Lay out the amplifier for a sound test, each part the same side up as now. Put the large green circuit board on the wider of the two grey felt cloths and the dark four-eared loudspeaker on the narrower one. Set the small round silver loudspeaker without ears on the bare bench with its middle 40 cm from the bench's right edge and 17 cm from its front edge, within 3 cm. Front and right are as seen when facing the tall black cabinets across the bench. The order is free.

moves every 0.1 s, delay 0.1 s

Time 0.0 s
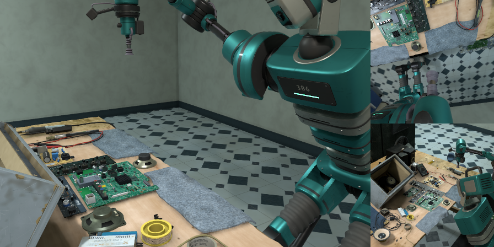C516 R462512475500600500449500586040e513483524

hold
R500501501
R499503504500502500500
R499506509500504500500
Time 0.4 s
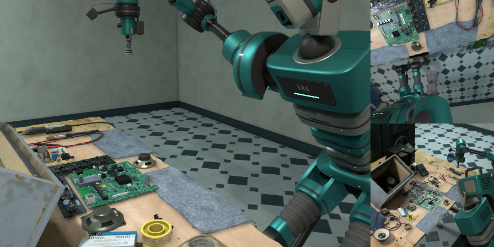C516 R462512475500600500450500586040e513484525

R499511515500505500500e504509510
R498517519500507499500e506513513
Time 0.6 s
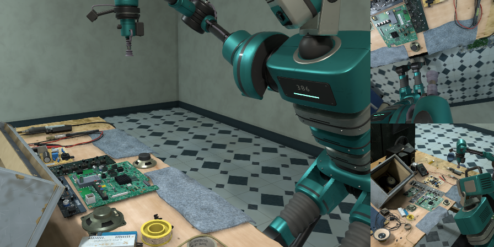C516 R462514478500600500453500588040e514486527

R499522520499508499500e505518514
R500528520499509498500e504524516
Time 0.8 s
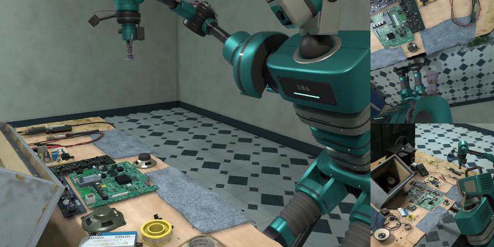C516 R462520483501600499459501591040e515490530

R501533517499509498500e502528515
R502538512499507497500
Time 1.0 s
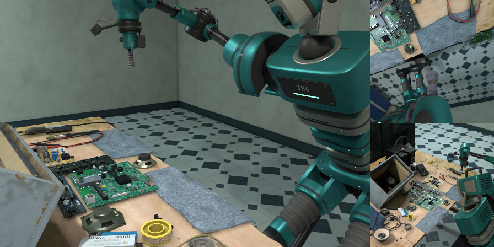C516 R462525486502600498465503594040e516496534

R503541504499505497500e497534509
R504542495499504497500e494534505
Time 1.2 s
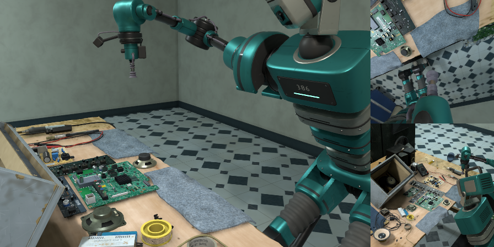C516 R462534489504600497469504595040e516504536

R505542486499501497500e489536500
R507539477500498498500e485536496
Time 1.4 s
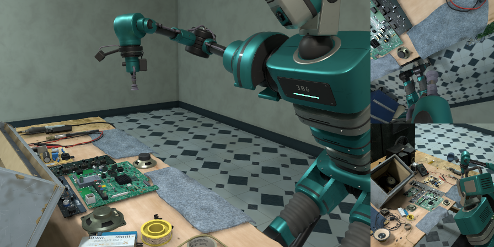C516 R463543487506600495472506596040e514512536

R508535469500496499500e483532490
R509529465500495500500e481528487
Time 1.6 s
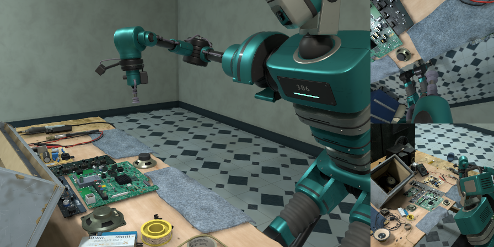C516 R465552481508600496469506595040e510519534

R509524463500493501500e480522483
R509518463501492503500e481516482
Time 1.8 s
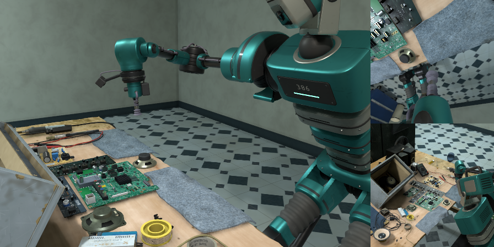C516 R467558473508600496465506594040e505525531

R510514465501492503500e483512483
R510510469501493503500e484509482
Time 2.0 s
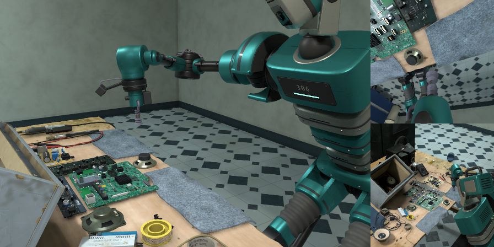C516 R468562464506600498459504591040e501527527

R509506474501494504500e487505485
R507504480501494503500e490501489
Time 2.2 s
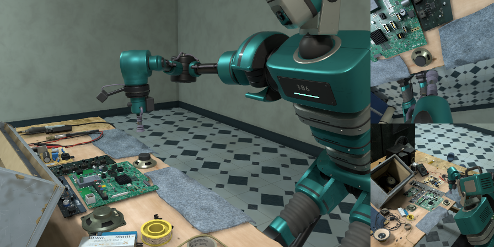C516 R470564457503600499454502589040e498529523

R505503486501496502500e492500490
R504502492500498501500
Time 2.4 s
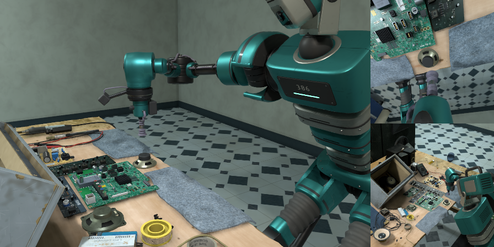C516 R472564453501600500451501587040e496529521

R502500497500499501500
hold
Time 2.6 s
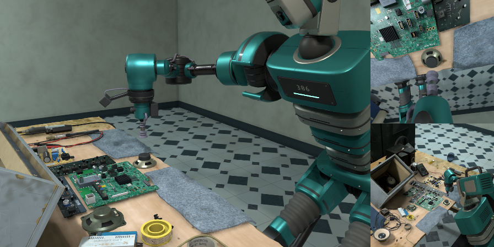C516 R472565452500600500450500586040e496529520

hold
R500508500
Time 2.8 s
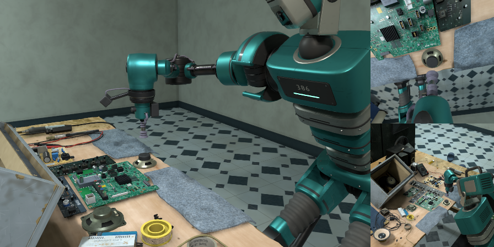C516 R472565452500600500449500586040e496529520

R500516500500500500460
R500522500
